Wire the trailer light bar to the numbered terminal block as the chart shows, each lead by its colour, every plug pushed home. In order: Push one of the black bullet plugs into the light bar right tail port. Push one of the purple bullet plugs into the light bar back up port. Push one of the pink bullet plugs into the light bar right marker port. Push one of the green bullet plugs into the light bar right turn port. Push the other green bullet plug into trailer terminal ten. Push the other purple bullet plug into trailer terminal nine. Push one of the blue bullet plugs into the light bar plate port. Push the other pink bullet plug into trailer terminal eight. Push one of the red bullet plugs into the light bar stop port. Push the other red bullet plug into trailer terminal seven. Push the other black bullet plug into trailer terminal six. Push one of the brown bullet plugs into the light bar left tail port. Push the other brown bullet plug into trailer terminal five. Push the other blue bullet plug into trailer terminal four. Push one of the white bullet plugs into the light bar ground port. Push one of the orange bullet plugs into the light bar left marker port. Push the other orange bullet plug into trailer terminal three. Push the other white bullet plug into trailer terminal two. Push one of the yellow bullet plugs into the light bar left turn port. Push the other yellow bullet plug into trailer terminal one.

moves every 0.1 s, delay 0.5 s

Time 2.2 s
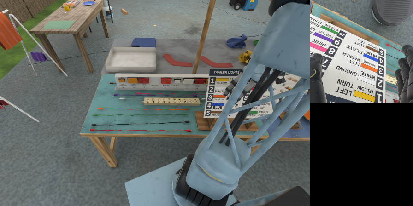C550 R613631378500600499407500462152t500408676i530590678m500590678r470590678e551505298 E478550

hold
B500500498
B500500493
B500500485
B500500477
B500500470
R501500499 B500500462
B500500455
B500500448
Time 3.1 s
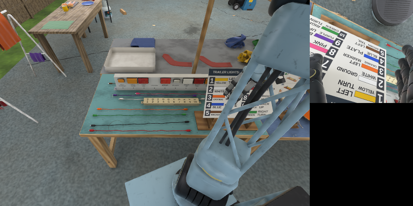C550 R613631378500600499407500462152t500408676i530590678m500590678r470590678e551505298 E478550

B500500443
B500500437
B500500432
R501500500 B500500427
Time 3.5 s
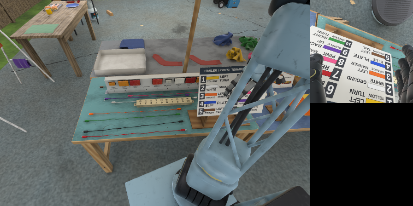C550 R614631378500600499407500462152t500408676i530590678m500590678r470590678e551505298 E478550

B500500423
B500500420
B500500417
B500500415
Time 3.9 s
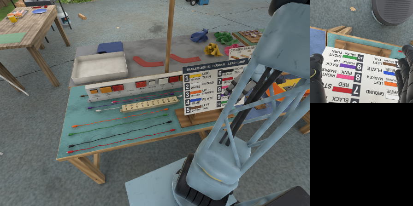C550 R614631377500600499407499462152t500408676i530590678m500590678r470590678e551505298 E478550

B500500414
B500500414
R500500499 B500500414
B500500415
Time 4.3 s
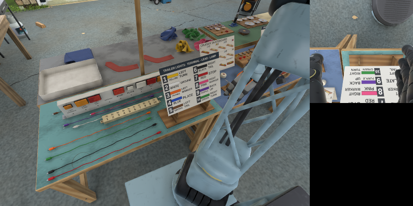C550 R614631378500600499407499462152t500408676i530590678m500590678r470590678e550506298 E478550

B500500416
B500500419
B500500422
B500500426
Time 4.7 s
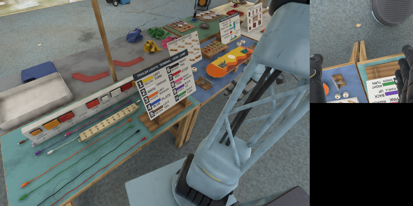C550 R614631378500600499407499462152t500408676i530590678m500590678r470590678e550506298 E478550

B500500430
B500500435
B500500441
R499500501 B500500447
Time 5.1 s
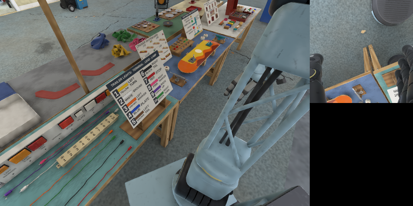C550 R614631377500600499407499462152t500408676i530590678m500590678r470590678e551506298 E478550

B500500453
B500500460
B500500467
B500500475
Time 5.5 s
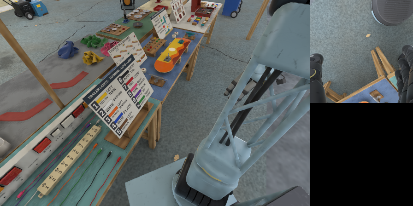C550 R614631377499600500407499462152t500408676i530590678m500590678r470590678e551506298 E478550

R499499500 B500500482
B500500490
B504500497
R499500500 B514500501
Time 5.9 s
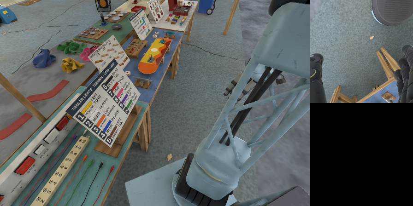C550 R614631378500600500407499462152t500408676i530590678m500590678r470590678e551506298 E478550

B529500502
B544500502
B555500502
B561500502
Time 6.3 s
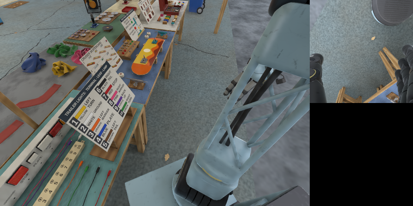C550 R613631378500600500407499462152t500408676i530590678m500590678r470590678e551505298 E478550

B562500502
B557500502
B548500502
B535500501
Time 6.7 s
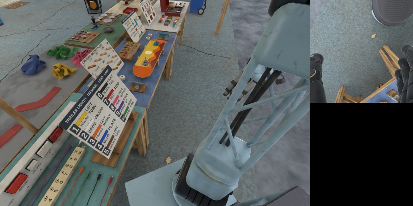C550 R613631378500600500407500462152t500408676i530590678m500590678r470590678e552505295 E478550

B519500501
B506500503
B500500510
B500500519
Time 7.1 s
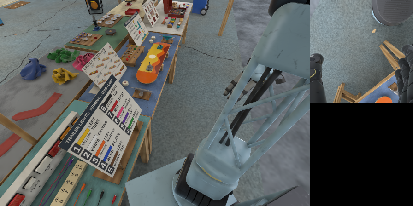C550 R613631377500600499407499462152t500408676i530590678m500590678r470590678e552505295 E478550

B500500529
R499500501 B500500538
R499500500 B499500547
B499500555
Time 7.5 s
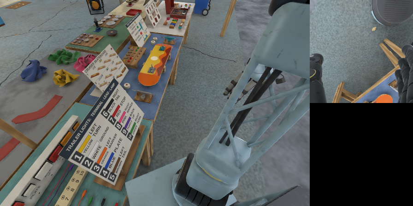C550 R613631378500600499407499462152t500408676i530590678m500590678r470590678e551506298 E478550

B500500562
B500500568
B500500573
B500500578
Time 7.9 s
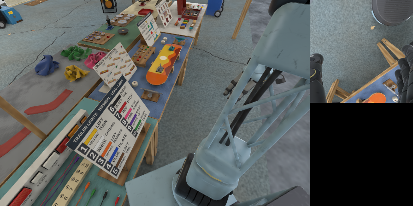C550 R613631378500600499407499462152t500408676i530590678m500590678r470590678e552505298 E478550

B500500581
R499500501 B500500583
B500500584
B500500584
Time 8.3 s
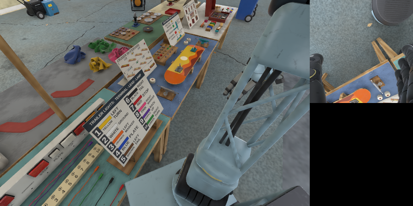C550 R613631378500600499407499462152t500408676i530590678m500590678r470590678e552505298 E478550

B500500582
B500500580
B500500576
B500500572
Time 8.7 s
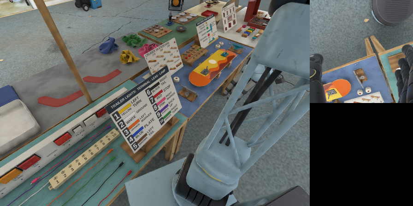C550 R613631378500600499407499462152t500408676i530590678m500590678r470590678e552506298 E478550

B500500566
B500500559
B500500551
R501500499 B500500544
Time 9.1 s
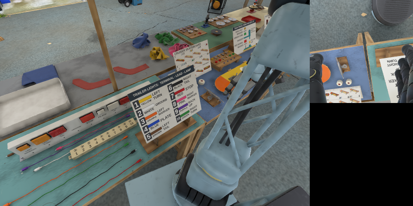C550 R613631378500600499407499462152t500408676i530590678m500590678r470590678e552506298 E478550

B500500535
B500500526
B500500516
R501500499
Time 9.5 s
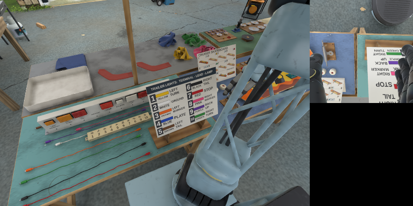C550 R613631378500600499407500462152t500408676i530590678m500590678r470590678e552506298 E478550

hold
hold
hold
hold
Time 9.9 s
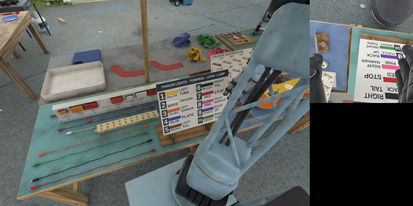C550 R613631378500600499407500462152t500408676i530590678m500590678r470590678e552505298 E478550

E510503
E533511
E561521
E578527
E574526
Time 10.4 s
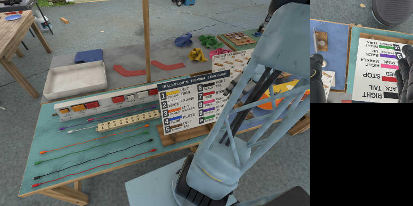C550 R613631378500600499407500462152t500408676i530590678m500590678r470590678e551505298 E478550

hold
hold
hold
hold
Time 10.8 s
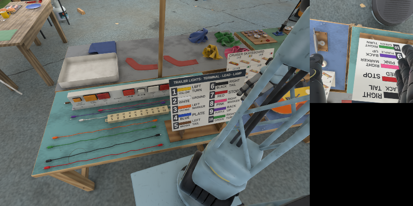C552 R632630362500600500403499475152t500408676i530590678m500590678r470590678e560505291 E486552

hold
hold
hold
Ri500501500r500501500
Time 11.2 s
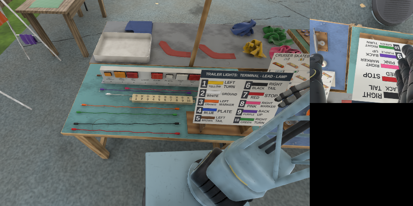C557 R657628332500600500400499496152t500408676i530590678m500590678r470590678e572503279 E498557

Ri500508497r500508497
Ri500517491r500517491
Ri500528483r500528483
hold
Ri500517487r500517487
Ri500509493r500509493
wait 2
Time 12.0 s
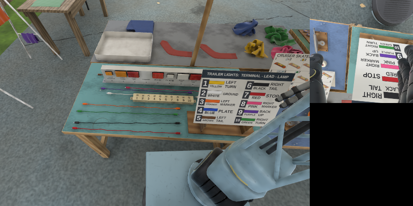C557 R657628332500600500400499497152t500408676i530598675m500590678r470598675e572503278 E498557

R500499500
R500496500e500496500
R500490500e500489500
R500483500e500482500
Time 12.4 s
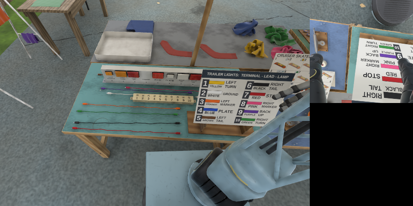C557 R657628332499600500400499497152t500407676i530622659m500590678r470622659e572503278 E498557

R500477500e499478500
R500472500e498477498
R499472500e498477498
R499475500e499477499
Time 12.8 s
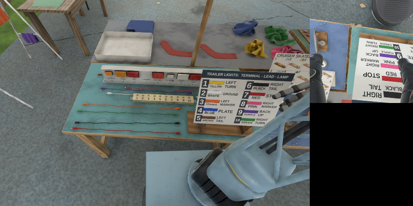C557 R657628332500600500400499497152t500407676i530625657m500590678r470625657e572504278 E498557

R500478500e500477501
R500478500e501477501
R500477500e501477500
R500477500e500477500
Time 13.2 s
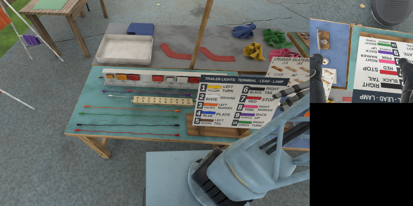C557 R657627332500600500400500497152t500407676i530625657m500590678r470625657e571504278 E498557

R500478500e500478500
R500479500e500478500
R500478500e500478500
R500478500e500478500
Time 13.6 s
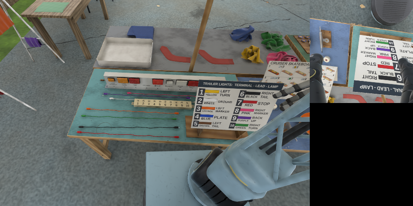C557 R657627332499600500400499497152t500407676i530625657m500590678r470625657e571504278 E498557

R500478500e500478500
R500478500e500478500
R500480500e501478501
R500486500e503480502
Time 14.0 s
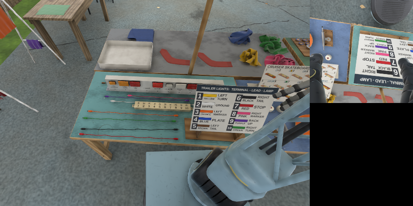C557 R657627332500600500400500497152t500407676i530625657m500590678r470625657e571504278 E498557

R500493500e502488502
hold
hold
hold
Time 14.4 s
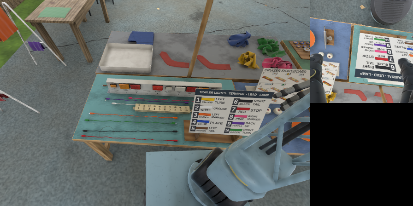C557 R657627332500600500400500497152t500407676i530625657m500590678r470625657e571504278 E498557

hold
hold
R491504511t500503500m500498500
R481509524501500500500t500506500m500494500
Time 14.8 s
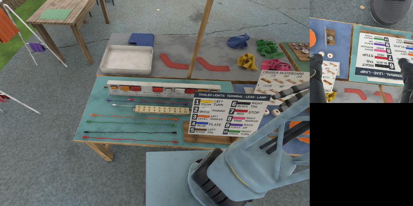C557 R657629332499600500400499497152t500407676i530625657m500590678r470625657e572503278 E498557

R469515539502500500500t500509500m500491500
R463517548502501500500t500510500m500490500
R458519553503501500500t500510499m500490499
R457520555504501500500t500509499m500490499
R456521556504500500500t500507500m500490500
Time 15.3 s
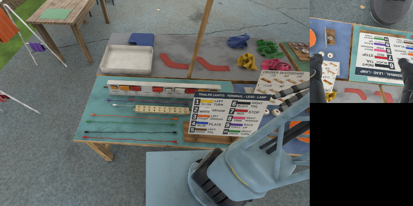C557 R656629333499600500400499497152t500408676i530625657m500590678r470625657e571503279 E498557

R455521556504500500500t500506500m500489500
R454521556505501501500t500506500m500489500
R453522554506501501500t500507500m500488500
R449522549506501500500t500508500m500489500
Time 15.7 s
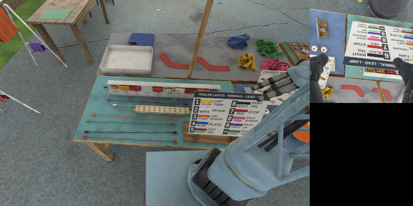C557 R643635350500600502400500498134t500420676i530625657m500577679r470625657e571504283 E498557

R445523543506501500500t500508500m500489500
R439523535506501500500t500509500m500489499
R436523527506501501500t500509500m500488494
R432523518506501500500t500509500m500488489
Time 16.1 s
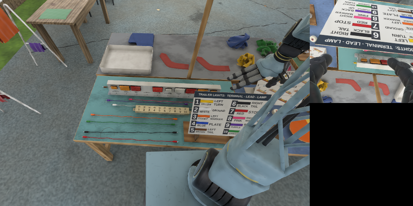C557 R625644373500600507400500499113t500428676i530625657m500564678r470625657e572506292 E498557

R430523510505501500500t500509500m500489485
R430522502505500500500t500509500m500490488
R432520496505500501500t500509498m500490493
R440518493505501501500t500510493m500490497
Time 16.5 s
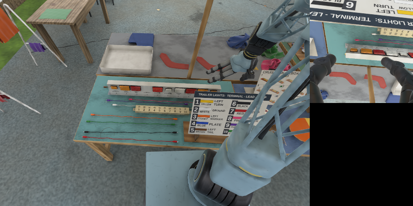C557 R603653390500599513400500501091t500436676i530625657m500551678r470625657e570508301 E498557

R448515493t500511488m500494499
R453514494503500500500t500511485m500494500
R456513494503500500500t500510487m500495500
R458512494t500509492
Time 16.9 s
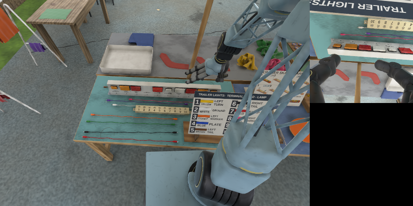C557 R576663395501598519400501503066t500446676i530625657m500535663r470625657e563508305 E498557

R459511494502500501500t500508497e481503506
R461512495502500500500t500506500e482503507
R465512496502500500500t500506501e481504508
R467512495502500500500t500503501e480505508
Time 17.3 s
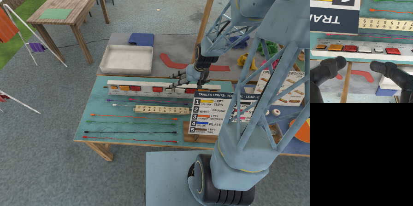C557 R554669393501597524400500504043t500460666i530625657m500526660r470625657e553509307 E498557

R469512496t500503499i500499501m500495498r500499501e477505506
R470513495t500501500i500500499m500501500r500500499
R474523497501501500500t500503500i500500499m500501500r500500499
R479536498502501500500i500501499r500501499
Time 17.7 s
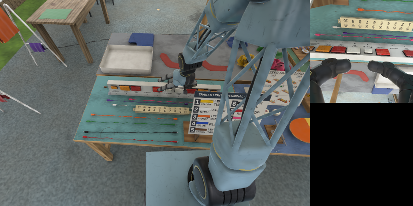C557 R538674391502596527400500504029t500470657i530625657m500522660r470625657e545510310 E498557

R485541498
R492526499
hold
hold
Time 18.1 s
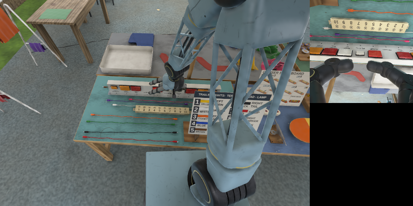C557 R525679389502596529400500504023t500473658i530624658m500520659r470624658e535512313 E498557

hold
hold
hold
R503511492500505501500
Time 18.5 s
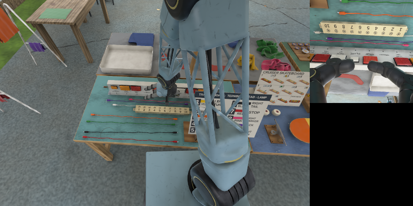C557 R519692388502595530400501506023t500475658i530625656m500522660r470625656e520520321 E498557

R506523485500512501500
R508537477500521501500
R509542473501528501500
R511545470501535501500
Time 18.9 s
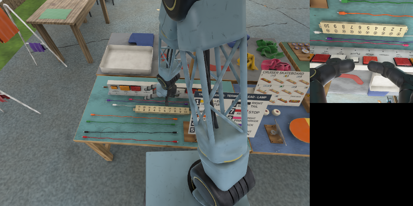C557 R519692388502595531400500505023t500475658i530625656m500522660r470625656e519520321 E498557

R511545469501539501500
R511545470501540501500
R511544471501540501500
R511546471501540501500
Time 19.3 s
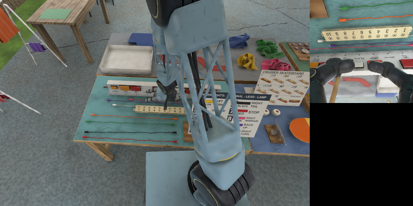C557 R521700383505595530402499521023t500475658i530625656m500522660r470625656e510525324 E498557

R511548469501540501500
R512548469500535500500
R511544471500528500500
R508529480500516501500
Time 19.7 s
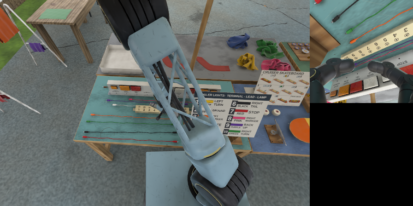C557 R525718371518595525425497566023t500475658i530625656m500522660r470625657e490541331 E498557

R504513490500506501500
hold
R500499500500500500500
hold
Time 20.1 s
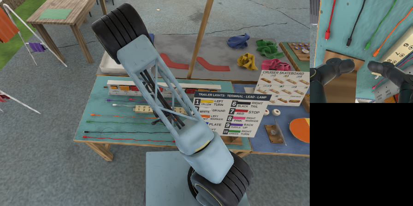C557 R530737359529595514471495596023t500475658i530625657m500522660r470625657e480560341 E498557

hold
R502517501500499500500
R504534502500498500500
R506545502499497500500
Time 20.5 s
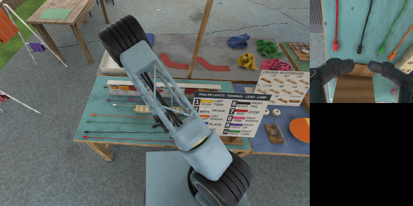C557 R532745353530595510485495599023t500475658i530625657m500522660r470625657e480568347 E498557

R506542503499497501500
R508532502500498501500
R509521502
R506509502
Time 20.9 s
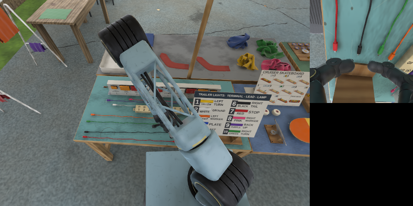C557 R532746354530595510485494599023t500475658i530625657m500522660r470625657e479569348 E498557

R503503500
hold
Ri500498501
R502501500t500499502i500498502
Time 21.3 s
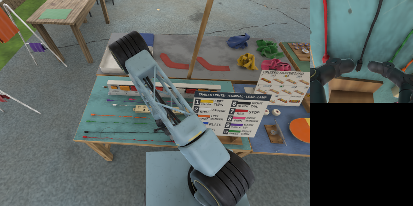C557 R535762355530595510482496598023t500475658i530625657m500522660r470625657e480587358 E498557

hold
R501502500i500498502
R501502500t500498502
hold
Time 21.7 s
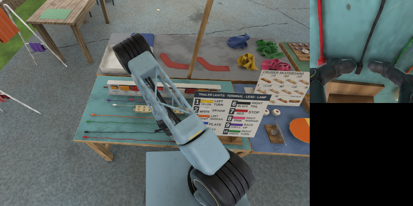C557 R536765355529595510481495598022t500476657i530626656m500522660r470625657e482589360 E498557

Rt500498503i500498502
R501503500t500497503
Rt500502501i500499501m500497500
Rt500503501m500495500
Rt500503501
